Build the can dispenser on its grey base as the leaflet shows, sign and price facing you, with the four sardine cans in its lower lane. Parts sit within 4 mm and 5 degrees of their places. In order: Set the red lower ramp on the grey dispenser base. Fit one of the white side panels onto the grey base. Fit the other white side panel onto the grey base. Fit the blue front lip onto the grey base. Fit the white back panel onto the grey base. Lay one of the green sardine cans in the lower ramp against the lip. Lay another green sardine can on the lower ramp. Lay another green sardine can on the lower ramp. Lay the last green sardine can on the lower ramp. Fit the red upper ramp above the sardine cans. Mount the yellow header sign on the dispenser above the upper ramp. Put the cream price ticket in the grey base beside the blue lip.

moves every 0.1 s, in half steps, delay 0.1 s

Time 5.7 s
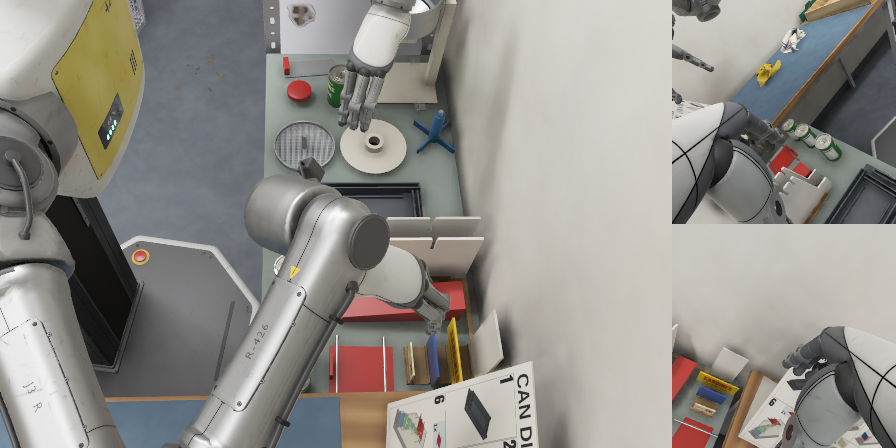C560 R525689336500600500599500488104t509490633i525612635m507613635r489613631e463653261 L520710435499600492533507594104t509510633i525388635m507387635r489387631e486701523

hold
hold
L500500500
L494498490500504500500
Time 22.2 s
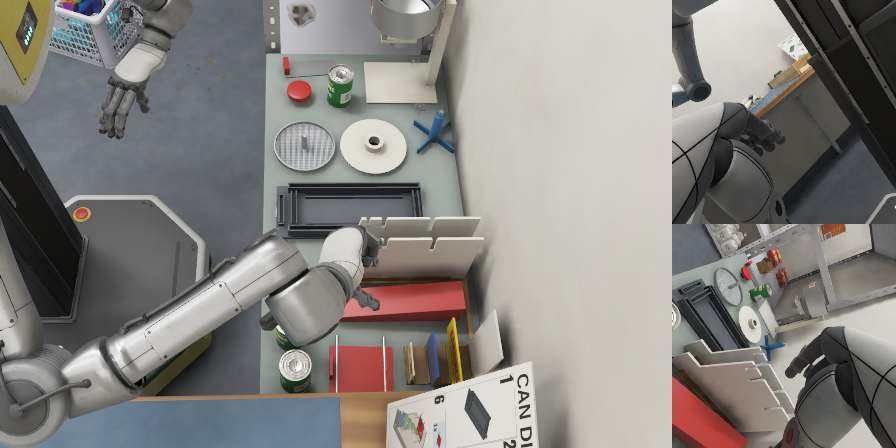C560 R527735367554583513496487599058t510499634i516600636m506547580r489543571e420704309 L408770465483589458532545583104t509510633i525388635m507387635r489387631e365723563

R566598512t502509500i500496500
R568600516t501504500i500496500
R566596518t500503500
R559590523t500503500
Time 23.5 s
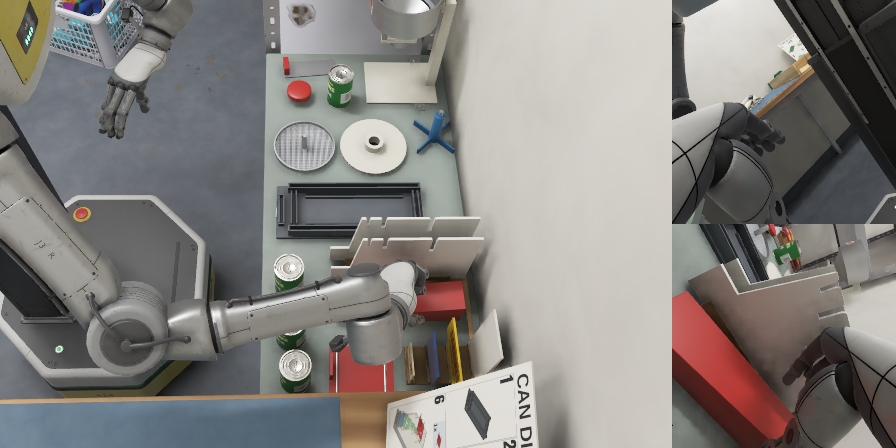C560 R550773374554583513496488599042t512510634i516590636m506547581r489543572e442715335 L408770465483589458532545583104t509510633i525388635m507387635r489387631e365723563

R497524510m500500499
R496532512
R496534512t500499500i500499500
R497530510t500502500i500496500
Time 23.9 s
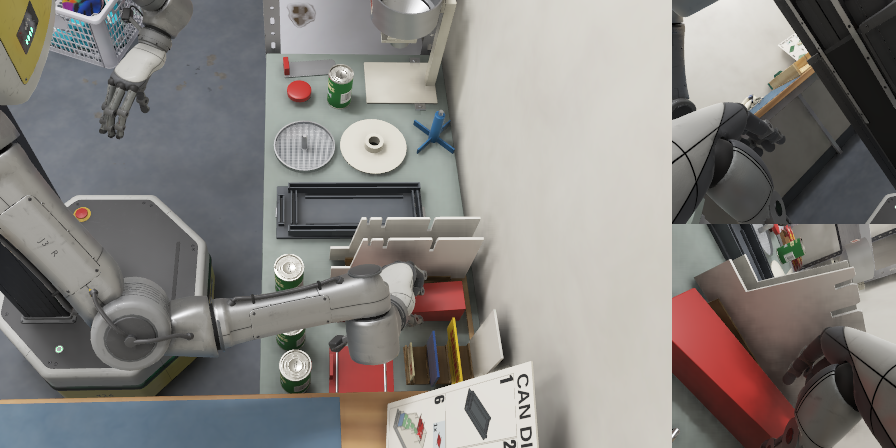C560 R550778376554583513495488599042t512511634i516591636m506547580r489543571e443716337 L408770465483589458532545583104t509510633i525388635m507387635r489387631e365723563

R499522509
R498510505i500495500
Ri500495500
Rt500501500i500495500
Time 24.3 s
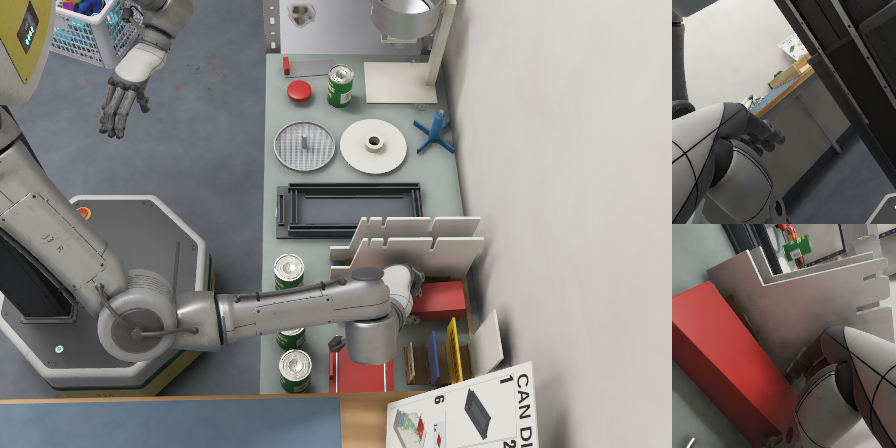C560 R550783377554583513496488599039t512512634i516587636m506547580r489543571e444717340 L408770465483589458532545583104t509510633i525388635m507387635r489387631e365723563

Rt500501500i500495500
Rt501502500i500498500
Rt500500499i500498500
Rt500506500i501492499m500500499r500500499
Rt500511499i501487498m500500496r500500497
Rt500514499i501486497
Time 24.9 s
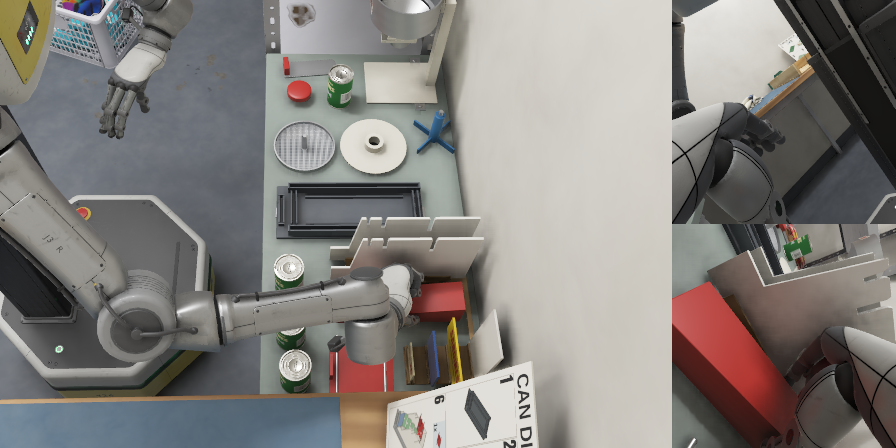C560 R550783377554583513496488599036t512512634i516582636m506547580r489543571e443717340 L408770465483589458532545583104t509510633i525388635m507387635r489387631e365723563

Rt501516498i501485497m500500497r500500497
R499496498t501516498m500500497r500500497
R498482494t501516498m500500497r500500497
R499464492t501515499m500500497r500500497
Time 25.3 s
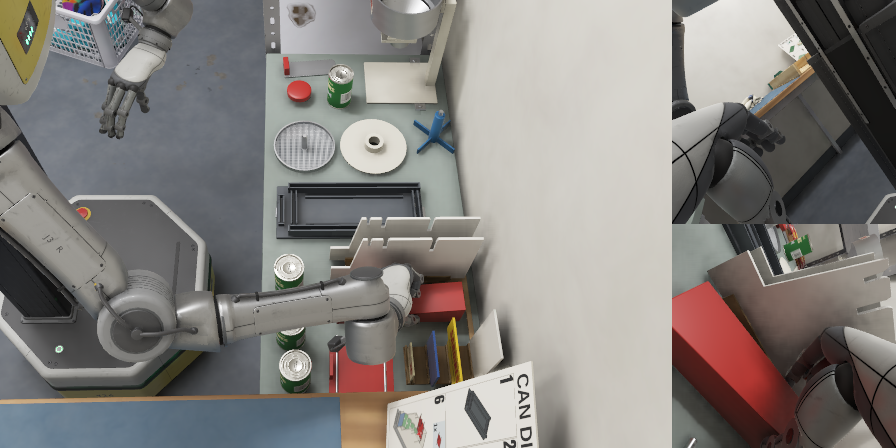C560 R550783377554583512496488599034t512513634i516580635m507547575r489544567e444717340 L408770465483589458532545583104t509510633i525388635m507387635r489387631e365723563

R498448490t501515499m500500497r500501497
R497436492t501516498m500500497r500501497
R495416498t501516498m500500497r500501497
R494396500t501516498m500501497r500501498
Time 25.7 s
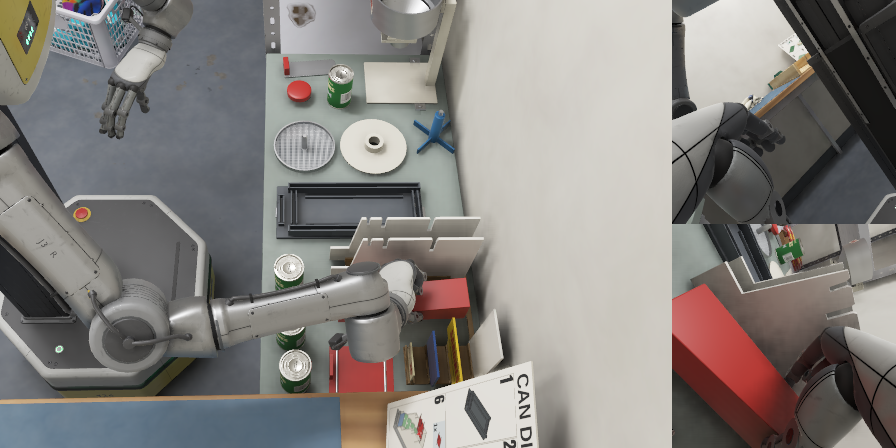C560 R550774376554583512496488599034t512513634i516580635m507547571r489544563e442715335 L408770465483589458532545583104t509510633i525388635m507387635r489387631e365723563

R491386505502498499500t501515498
R490386512504498499500t501515498r500502499
R484390527504498499500t501516498
R477398542504498499500t501516498
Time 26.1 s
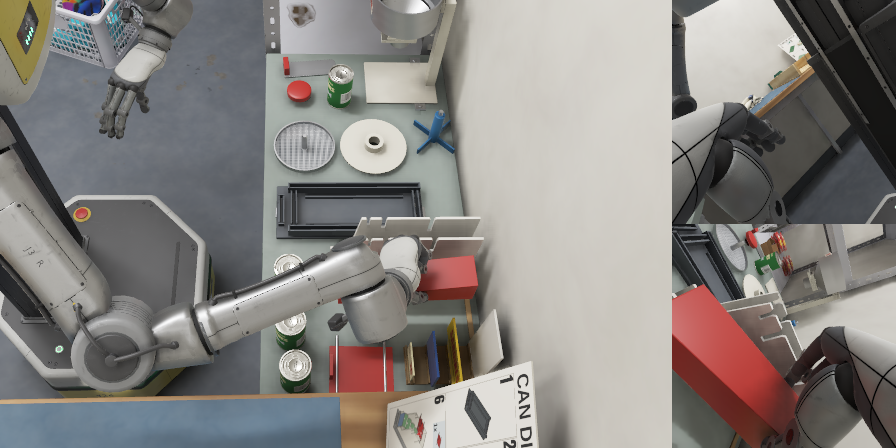C560 R548752377554583513495487599035t512513634i516580635m507548568r489546561e440710327 L408770465483589458532545583104t509510633i525388635m507387635r489387631e365723563

R468420565504498499500t501516499
R463444584t501516499
R461474597501498497500t501515499
R461500604t501516498
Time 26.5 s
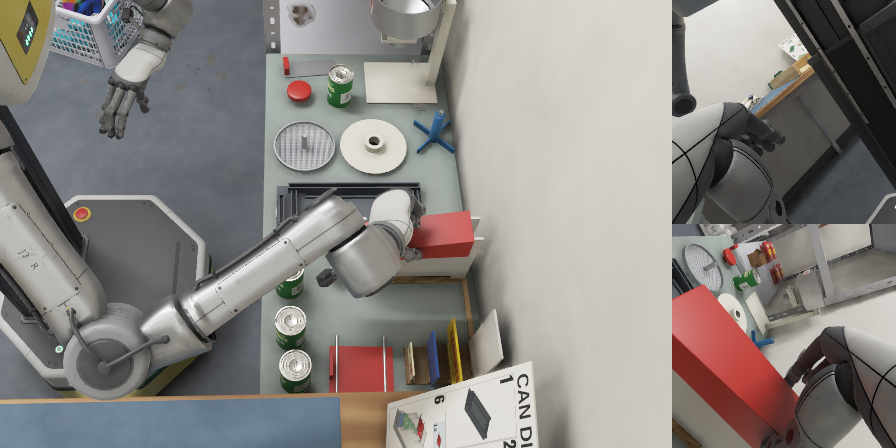C560 R542735389555582515494486599035t512513634i516580635m507548568r489547560e439709325 L408770465483589458532545583104t509510633i525388635m507387635r489387631e365723563

R461526604501500497500t501516498
R464544598499502498500t501516498
R466560589499502496500t501515498
R472572581t501515498
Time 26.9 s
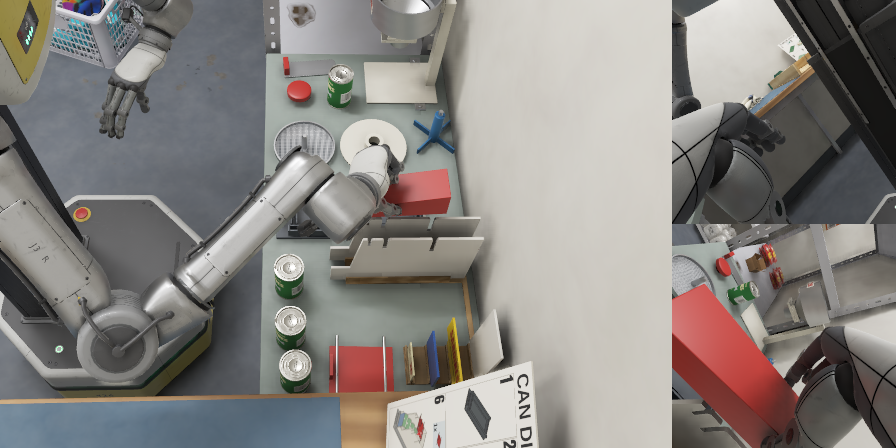C560 R535739410556582515494486599035t512513634i516580635m507548568r489547560e438717334 L408770465483589458532545583104t509510633i525388635m507387635r489387631e365723563

R476586568499500496500t501515498
R479594554t501516498e474546556
R486592537t501516498
R489586523t500516499
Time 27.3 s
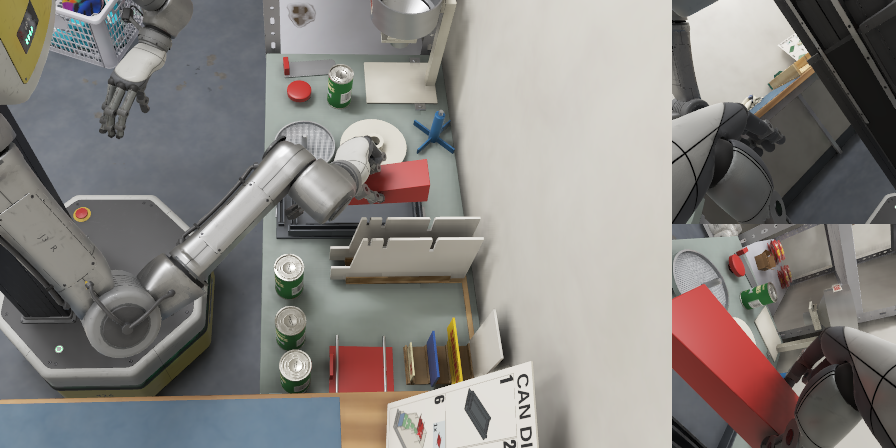C560 R531757425558581514494487599035t512513634i516580635m507548568r489547560e434727345 L408770465483589458532545583104t509510633i525388635m507387635r489387631e365723563

R495566508499502498500t500516499
R496546501t500516499
R497520497t500516498
R497506499t500516498
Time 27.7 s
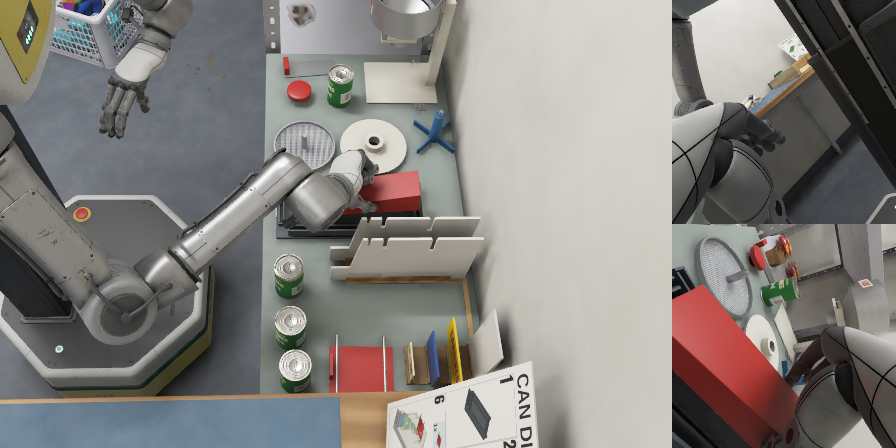C560 R530771428558580513495488599035t512513634i516580635m507548568r489547560e431731350 L408770465483589458532545583104t509510633i525388635m507387635r489387631e365723563

Rt500516498
Rt500515498
Rt500515498
R499500503499500503500t500516498
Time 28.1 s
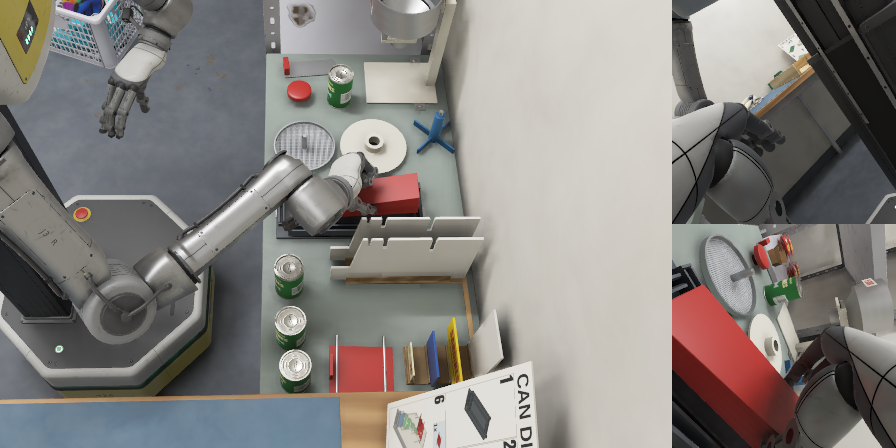C560 R530773428558580513495488599035t512513634i516580635m507548568r489547560e431731351 L408770465483589458532545583104t509510633i525388635m507387635r489387631e365723563

R499504504499502504500t500516498
R499510503499502504500t500516498
R497514499t500516498
R493512498t500516498
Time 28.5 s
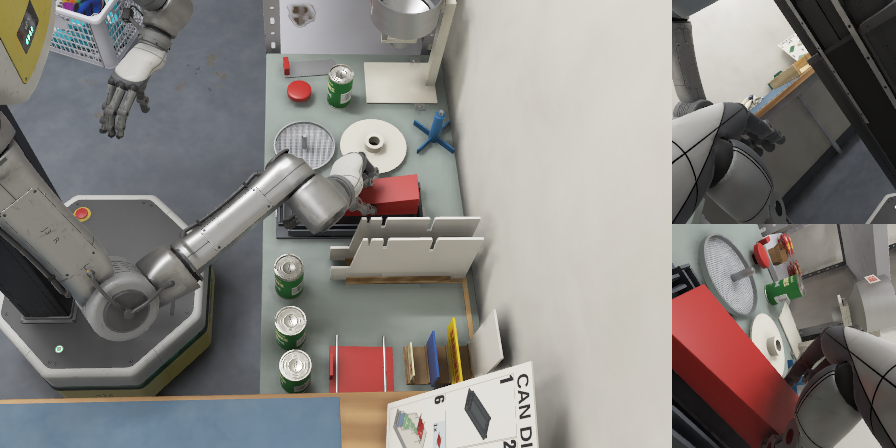C560 R530774429556582512496488599035t512513634i516580635m507548568r489547560e431731352 L408770465483589458532545583104t509510633i525388635m507387635r489387631e365723563

R491508499t500515498
R494508500501500502500t500515498
R497508499499500504500t500516498
R499512498498500507500t500516498
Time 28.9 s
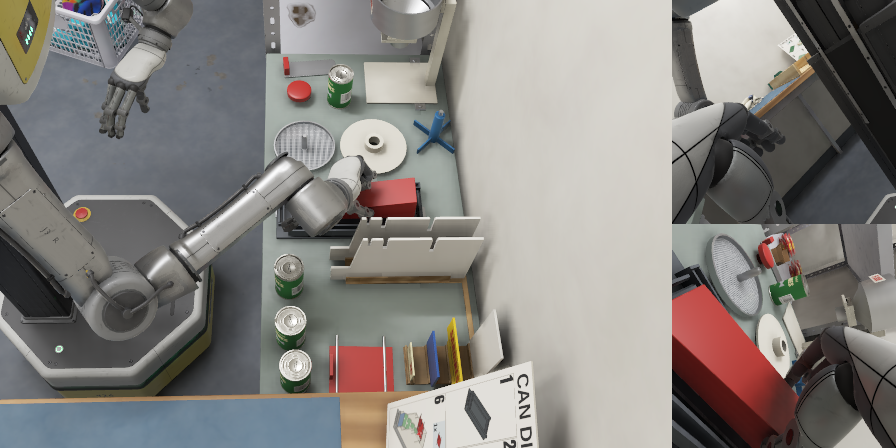C560 R529777429555583512496488599035t512513634i516580635m507548568r489547560e431731352 L408770465483589458532545583104t509510633i525388635m507387635r489387631e365723563

R499512498498500507500t500516498
R500508500t500516498
R497500499501500502500t500516498
Rt500516498
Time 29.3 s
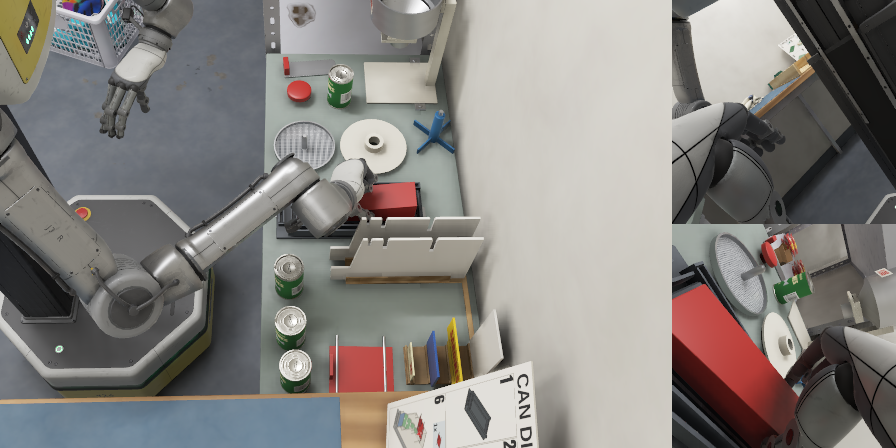C560 R529780429552585511497489599035t512513634i516580635m507548568r489547560e433731353 L408770465483589458532545583104t509510633i525388635m507387635r489387631e365723563

Rt500516498
R497500499t500512499i501489498
R498504501t500504500i500496500
R500506500t500499500i500501500
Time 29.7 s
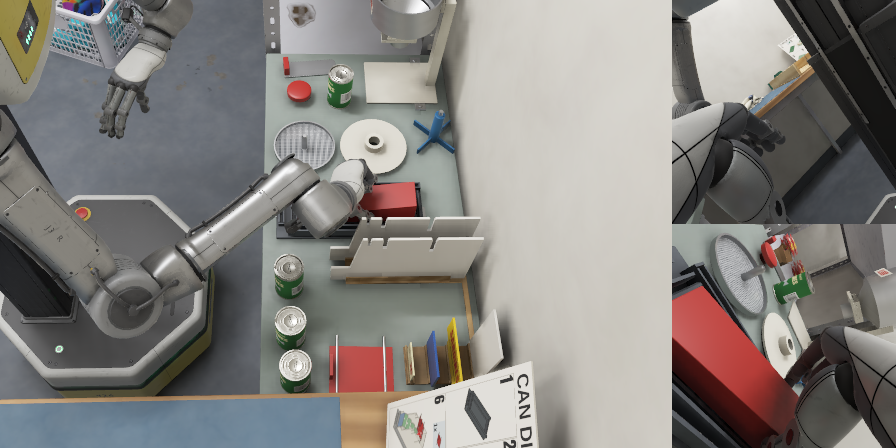C560 R529780429552585512497488599035t512513634i516580635m507548568r489547560e433731353 L408770465483589458532545583104t509510633i525388635m507387635r489387631e365723563

hold
R500494500t500499500i500501500
R498478501
R497464499t500497500i500503500
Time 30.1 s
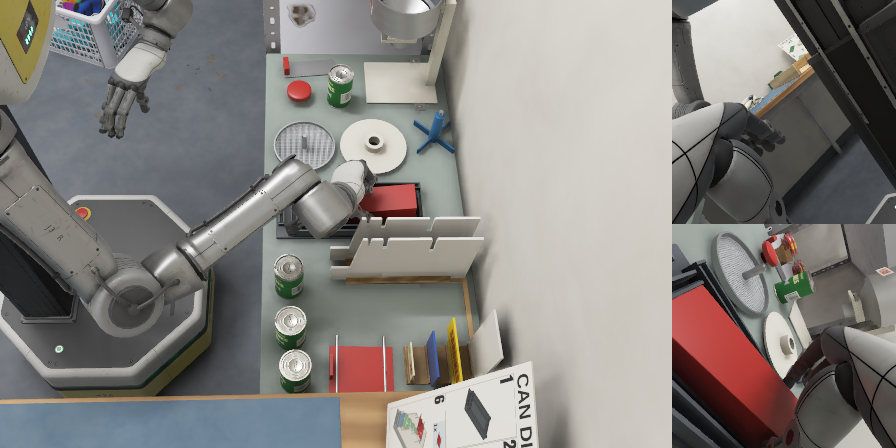C560 R529780429552585512497488599038t512511634i516582635m507548568r489547560e433731353 L408770465483589458532545583104t509510633i525388635m507387635r489387631e365723563

R497458499t499495500i500507500m500499503r500499503
R499460498t499497500i500508500m500500506r500499506
R499474498t500501500m500500506r500499506
Rm500500507r500499506
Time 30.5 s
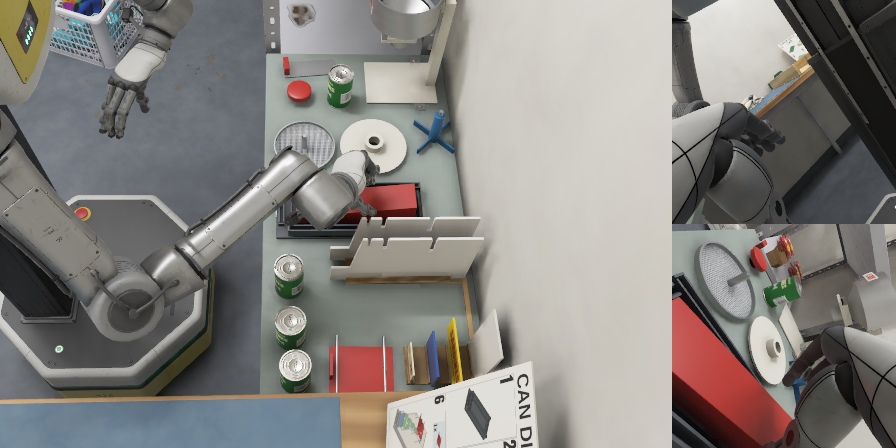C560 R529772429552585511497488599045t511507634i516589635m507548572r489546565e434730351 L408770465483589458532545583104t509510633i525388635m507387635r489387631e365723563

Rt500503500m500499506r500498505
Rt500502500r500498504
hold
Rt500501500m500500501
hold
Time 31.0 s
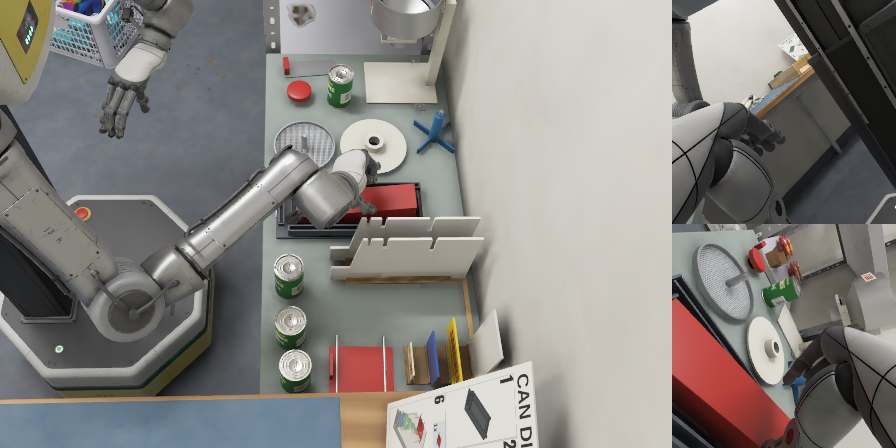C560 R529772429552585512497488599042t512510634i516590635m507547580r489543571e434729351 L408770465483589458532545583104t509510633i525388635m507387635r489387631e365723563

R497500499
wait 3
Ri501502500m500500501
Rt499495501i502507501m499501513
Rt498488501i505511501m499514536
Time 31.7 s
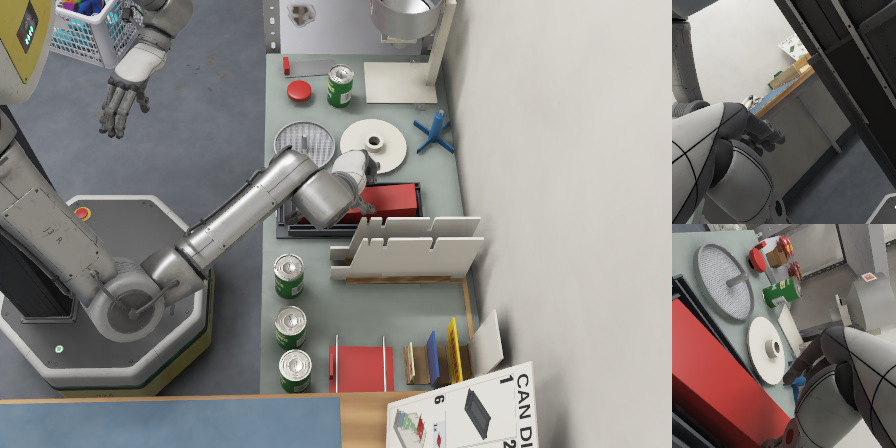C560 R529772429552585512497488599042t512511634i516591636m507547581r489543571e434729351 L408770465483589458532545583104t509510633i525388635m507387635r489387631e365723563

Rt497483499i506517499m499546550
Rt498485498i506512499m501560540
Ri505508499m501546517
Ri503505499m501526502
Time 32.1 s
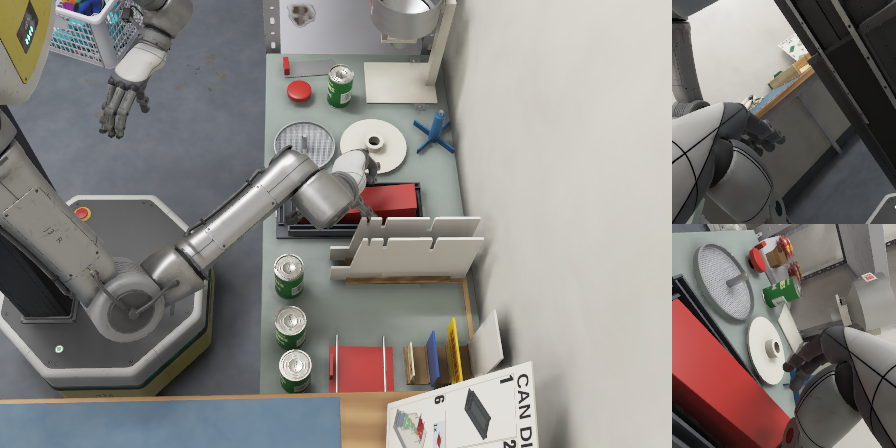C560 R529772429552585512497488599094t509493634i523609635m506596635r489543571e434729351 L408770465483589458532545583104t509510633i525388635m507387635r489387631e365723563

Rm501510500
hold
R497496499t501505501i500495501m500495501
R497490499t501508501i500491501m500490500
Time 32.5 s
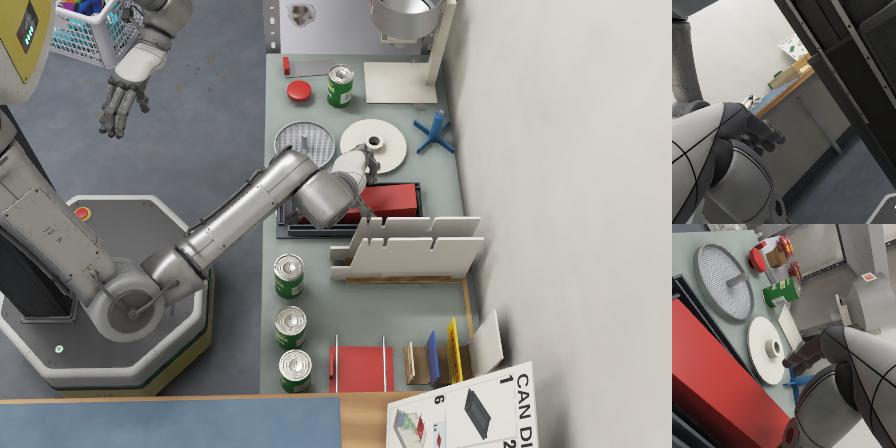C560 R529772429552585512497488599104t509490633i525612635m507612635r489543571e434729351 L408770465483589458532545583104t509510633i525388635m507387635r489387631e365723563

R499482498498500501500t502510501i500489501m500489500
R502472499497500503500t502510500i500490500m500490500e510496505
R502464499494500507500t502510500i500490500m500490500
R506454498492500507500t502510500i500489500m500489500
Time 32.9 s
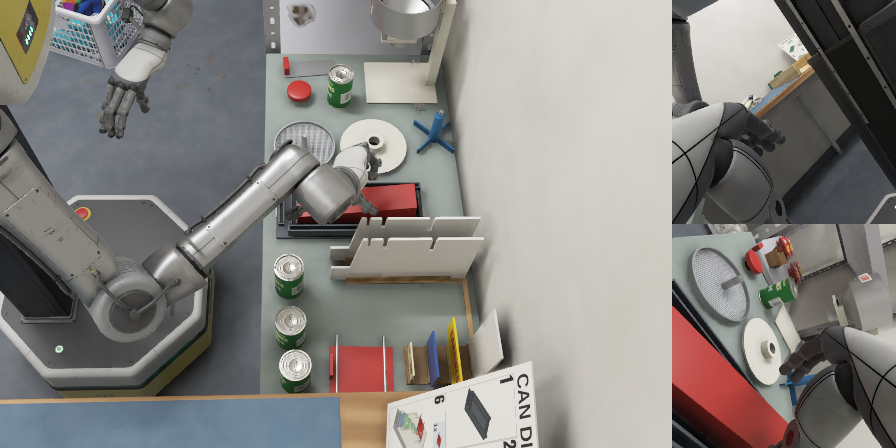C560 R530768429551586510497490599079t511503634i525599636m507599636r489543571e435729351 L408770465483589458532545583104t509510633i525388635m507387635r489387631e365723563

R511446496488500509500t502510500i500489500m500489500
R516442490487500511500t502510500i500489500m500489500
R520438486485500512500t502510500i500489500m500489500
R525440480483498512500t502509500i500489500m500489500
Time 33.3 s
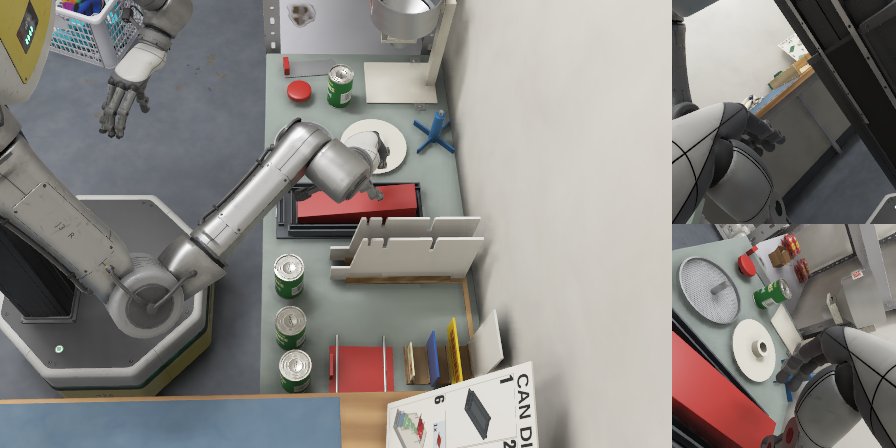C560 R532757427545589503497498600053t513515634i525585636m507585636r489543571e442724350 L408770465483589458532545583104t509510633i525388635m507387635r489387631e365723563

R527446475484498514500t502509500i500489500m500489500
R531452467484500514500t502509500
R531460461484500514500t502510500i500494499m500494499
R531466457485500512500t500500499i500497499m500498499
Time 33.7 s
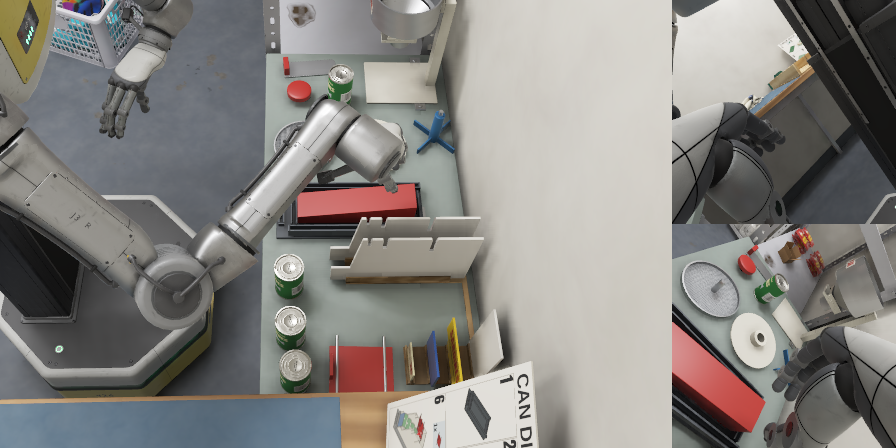C560 R538747421536593492496510599030t515526634i525573636m507572636r489543571e454713350 L408770465483589458532545583104t509510633i525388635m507387635r489387631e365723563

R533474452487502511500t500504499i500495499m500495499r500500499
R531480450489502510500t500501500i500498500m500498500r500500501
R528488449491502510500
R523494453493502509500t500502501r500500501
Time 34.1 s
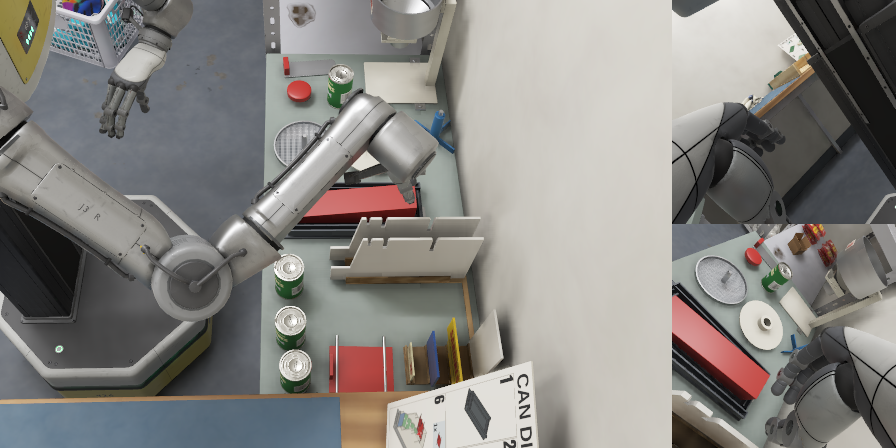C560 R544742411528595484496518598022t515530634i525569635m507568635r489543571e462704349 L408770465483589458532545583104t509510633i525388635m507387635r489387631e365723563

R518500462495502508500t500502500m500499500r500500499
R511506472496500506500t500508498i500496499m500496499r500500497
R506512483497500503500t500501500i500501500m500501500r500500499
R501516491t500505499i500499500m500499500
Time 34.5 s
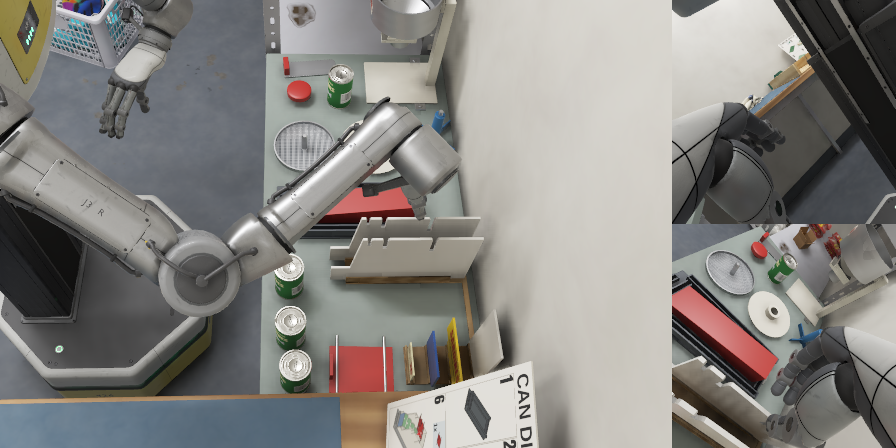C560 R548743403522595480495521598016t516535633i525567635m507566634r489543570e465699349 L408770465483589458532545583104t509510633i525388635m507387635r489387631e365723563

R499514498t499497501i500502501m500502501r500500502
Rt500501500i500499500m500499500r500500501
Rt499497501i500501501m500501501
Rm500501500
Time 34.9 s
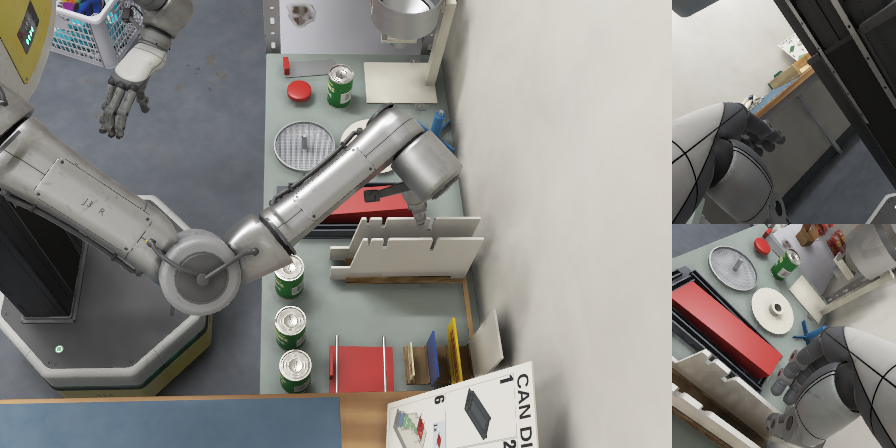C560 R549746403522595480496522597018t516534634i525568636m507568635r489543571e465700349 L408770465483589458532545583104t509510633i525388635m507387635r489387631e365723563

R497498499i500501500
R497502499498500501500
R496514501
R495530504
R496544501
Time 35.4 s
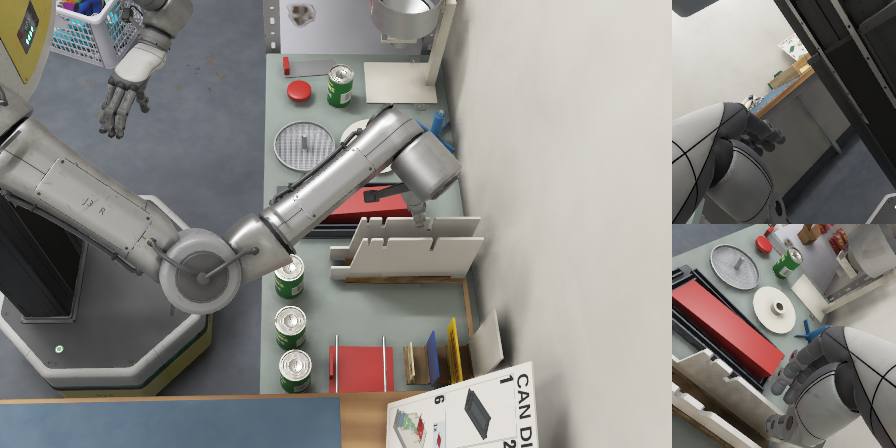C560 R548748403522595479495523597020t516533634i525569635m507568635r489543571e465700350 L408770465483589458532545583104t509510633i525388635m507387635r489387631e365723563

R497550499
R497552499499500498500
R497550499t500503500i500499500m500498500
R497540499t501505500i500496500m500496500
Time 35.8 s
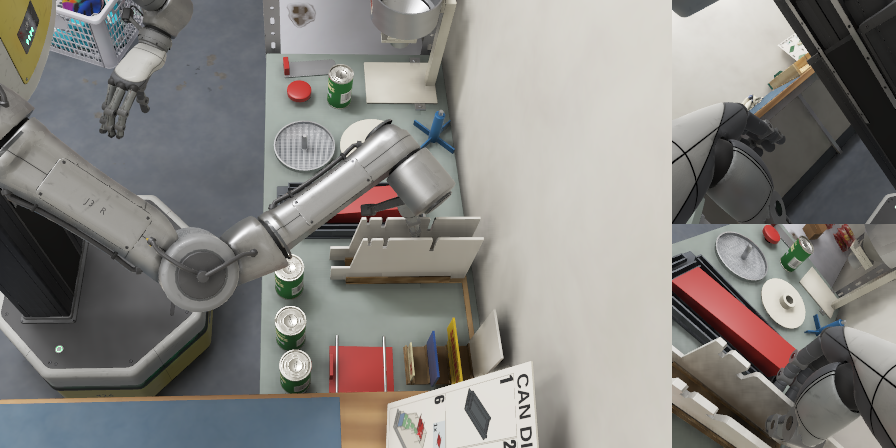C560 R548759403522595479496523597020t516533634i525569635m507568635r489543571e464704352 L408770465483589458532545583104t509510633i525388635m507387635r489387631e365723563

R497526497t501505500m500496500
R497512497t501505500i500496500m500495500
Rt501504500i500495500m500495500
R498498501500500500500t501504500m500495500
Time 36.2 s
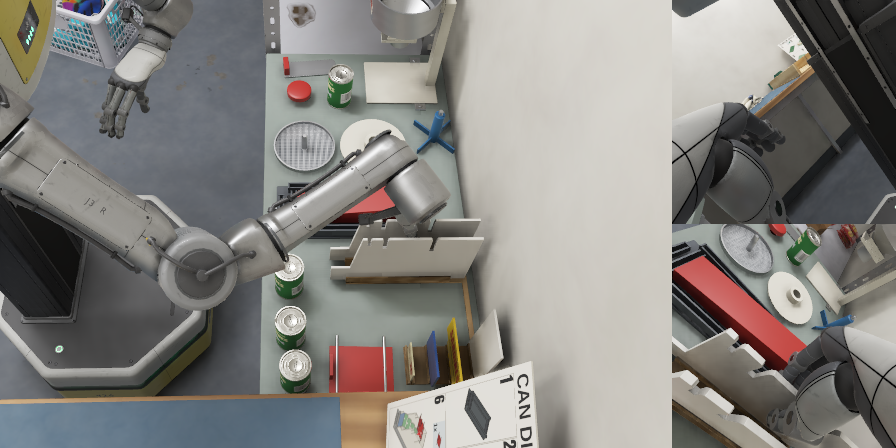C560 R548764402522595478496523597009t517539634i525564635m507563635r489543571e462706353 L408770465483589458532545583104t509510633i525388635m507387635r489387631e365723563

Rt501505500i500495500m500495500
Rt500499500i500495500m500495500
R499498498t500499500i500495500m500499500
Rt501506498i500499499m500498499
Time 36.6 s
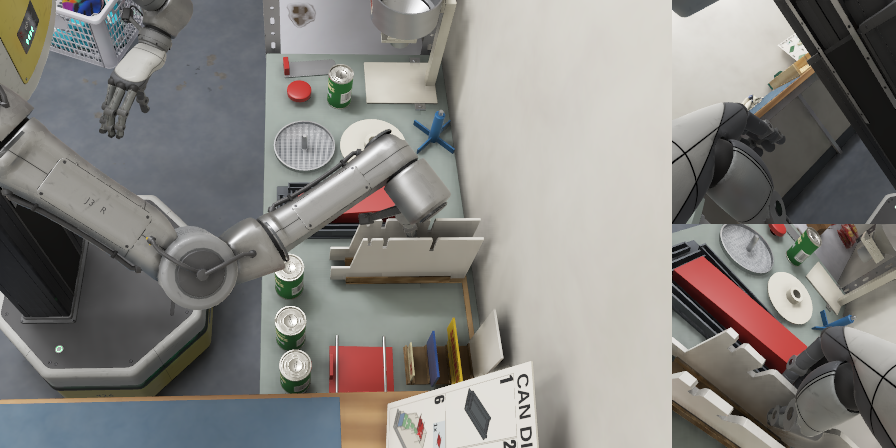C560 R548764403522595478496523597004t517539635i526559636m507558636r489543571e463706354 L408770465483589458532545583104t509510633i525388635m507387635r489387631e365723563

Rt502514496i499498499m500497498r500500498
Rt502520494i498496498m499494497r500500497
Rt502518494i498493497m499492496r500500497
R497496499t502517494r500500497
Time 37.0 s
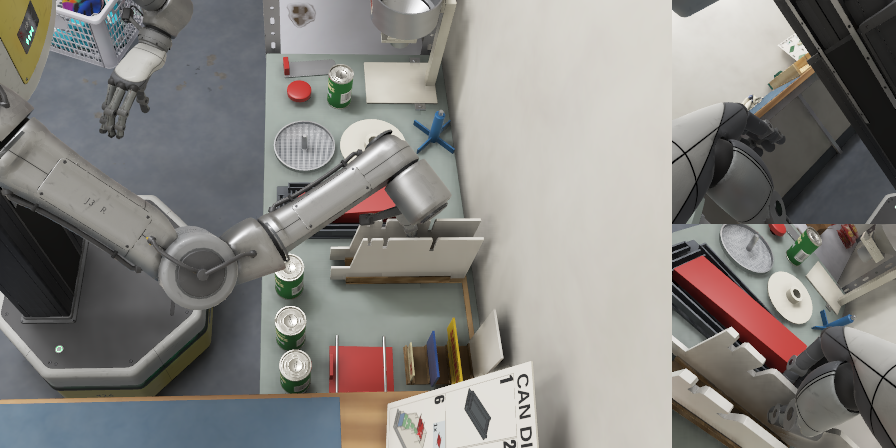C560 R548764402522595478496523597001t517542635i525560636m507558635r489544569e463705354 L408770465483589458532545583104t509510633i525388635m507387635r489387631e365723563

R498484501t502517494i499493497r500500497
R498470501t502517494r500500497
R498458501t502517494r500500497
R496452499t502517494r500500497
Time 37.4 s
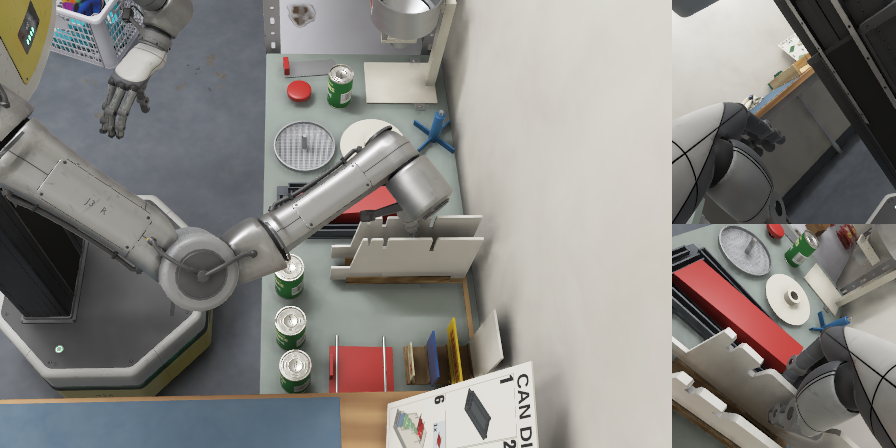C560 R548760402522595478495523597001t517541635i525559635m507558635r489544567e463705353 L408770465483589458532545583104t509510633i525388635m507387635r489387631e365723563

R496450499t502517494
R497458499t501517494r500501497
R500474500t501517494
Rt501517494r500501497
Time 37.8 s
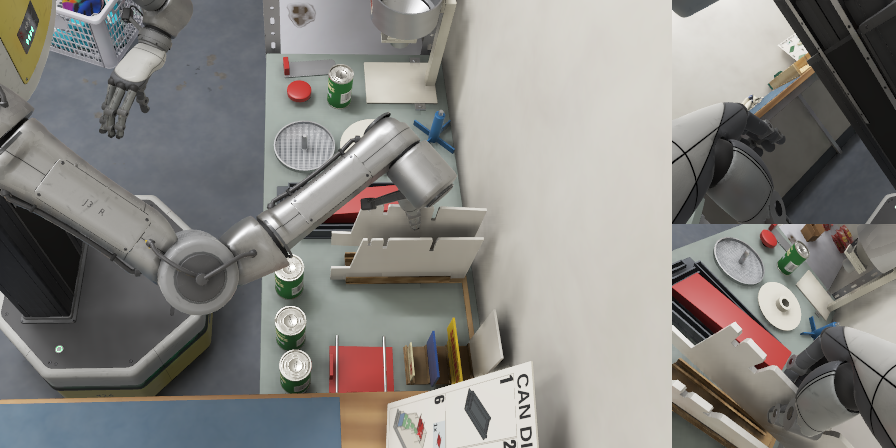C560 R548752402522595478496523597001t517542635i526560635m507557635r489545563e464702350 L408770465483589458532545583104t509510633i525388635m507387635r489387631e365723563

Rt501517494r500501498
Rt501517494
R495494504t501517494r500501499
R488484519502498499500t501516494
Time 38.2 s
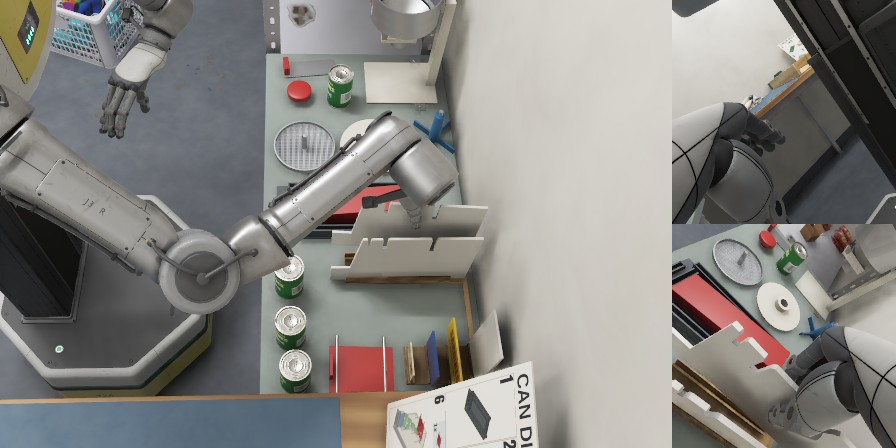C560 R548751403522595478496523597001t517542635i526560635m507558635r489546561e464702350 L408770465483589458532545583104t509510633i525388635m507387635r489387631e365723563

R480474539502496499500t501516494
R469466567502494499500t501516494
R459464587504494501500t501516494
R453468598503494501500t501516494
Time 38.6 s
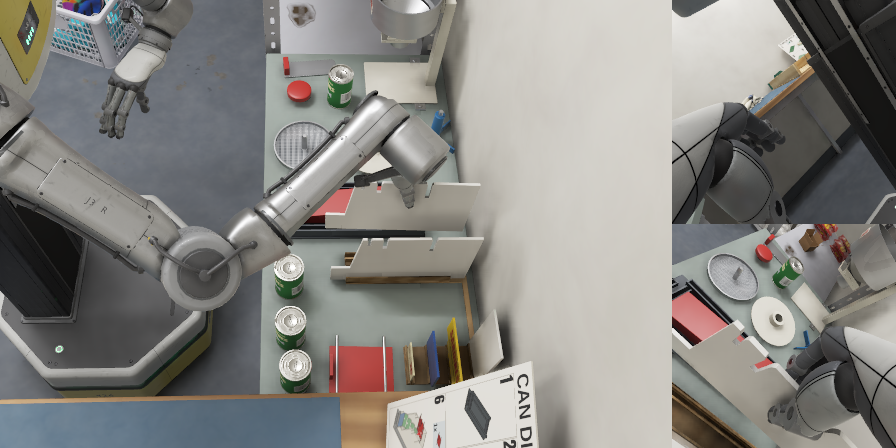C560 R544746413523595480493522597001t517542634i526560635m507558635r489547560e464702352 L408770465483589458532545583104t509510633i525388635m507387635r489387631e365723563

R448476598499494504500t501516494e508514550
R445488599496496508500t501516494e509512559
R446506590495498508500t501516494e507512559
R458530564495498508500t501516494
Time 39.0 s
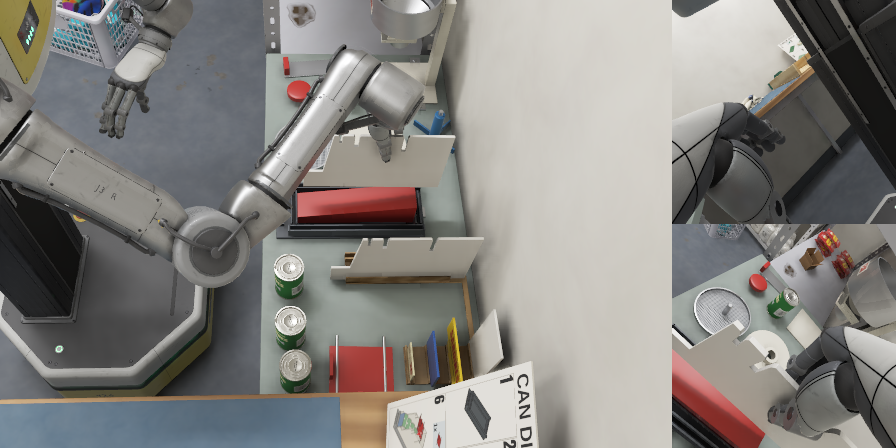C560 R533743434520596480489522597001t517542634i526560635m507558635r489547560e466705361 L408770465483589458532545583104t509510633i525388635m507387635r489387631e365723563

R471548536496498508500t501516494
R486546514t501516494
R494532502t501516494
R497516497500500500500t501516494
